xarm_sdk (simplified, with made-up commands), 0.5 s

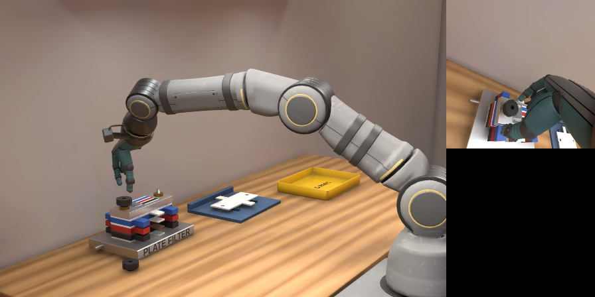R 663 116 954, -2 1 -100, 90 -44 -2, 31, tips 13 9 104, 12 69 105, 5 37 62. Base. Camera -313 1111 1337, 57 -79 -22, -81 -59 0
arm.set_servo_cartesian([662.8, 116.4, 954.2, -178.8, -0.1, 64.1])
arm.set_gripper_position(328)
arm.move_thumb(12.5, 9.2, 104.2)
arm.move_index(12.4, 69.0, 105.0)
arm.move_middle(5.5, 36.8, 62.3)
base.move(0.0, 0.0, 0.0)

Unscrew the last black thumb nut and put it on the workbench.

arm.set_servo_cartesian([683.4, 98.3, 937.8, -179.9, 0.3, 55.0])
arm.set_gripper_position(333)
arm.move_thumb(12.6, 8.9, 104.2)
arm.move_middle(5.5, 36.8, 62.4)
base.move(0.0, -0.1, 0.0)
